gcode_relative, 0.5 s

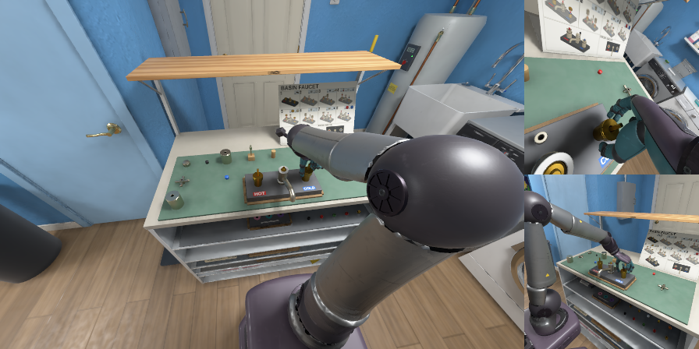R 490 -101 92, -1 1 -100, 56 -83 -2, 47, tips 15 16 124, 24 77 125, 6 78 125, -10 41 65, -22 40 58. Base. Head -7 46. Camera 21 143 580, 69 -9 -72, -13 -99 0

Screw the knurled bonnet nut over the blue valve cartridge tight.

G91 G1 X-1.5 Y0.1 Z-0.3 A-0.1 B0.1 C30.3 S46.9
M100 (ring) 0.0 -0.6 1.2
M100 (little) -0.4 -1.0 0.8
